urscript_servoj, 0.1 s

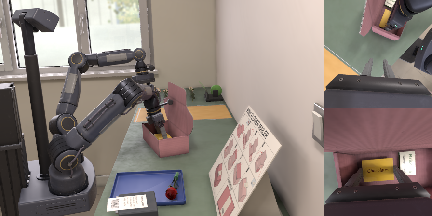R joints -13 52 40 80 -60 71 65, 519 56 32, 26 0 -97, 3 -100 1, 89. L joints 24 22 40 73 -23 88 -58, 495 246 182, 7 -20 -98, -94 -33 0, 30. Torso joints 400. Base. Camera 92 -1599 602, 24 94 -25, 96 -27 -5
servoj([-0.2210, 0.9138, 0.6940, 1.4037, -1.0485, 1.2441, 1.1317]) # right
rq_move(50) # right
servoj([0.4252, 0.3773, 0.6917, 1.2785, -0.3996, 1.5328, -1.0075]) # left
rq_move(186) # left
set_torso([0.400])
set_base([0.000, 0.000, 0.0000])

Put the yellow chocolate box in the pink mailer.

servoj([-0.2145, 0.9267, 0.6846, 1.4276, -1.0708, 1.2114, 1.1545]) # right
rq_move(27) # right
set_base([0.000, 0.000, 0.0002])
